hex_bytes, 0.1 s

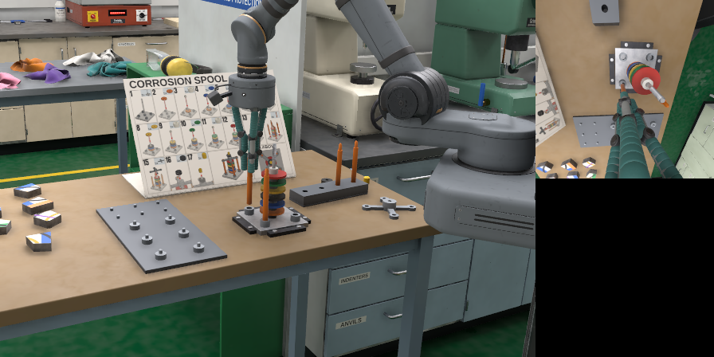R -24 474 1475, 0 100 -1, 95 0 -30, 10. Camera 1401, 1 32 95, 100 -3 0

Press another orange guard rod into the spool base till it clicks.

80080080D7EE809801F32
